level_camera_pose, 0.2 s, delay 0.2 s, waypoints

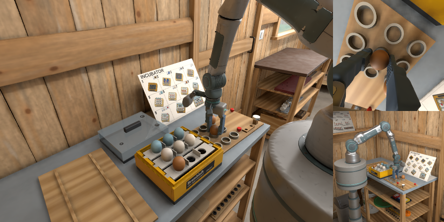R 188 541 773, 1 100 1, -80 0 60, 41. Base. Camera 1420, -2 49 87, 100 5 0
R547635443501600501420500560041 B500500500

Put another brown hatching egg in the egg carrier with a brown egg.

R546631443501600499420501560039
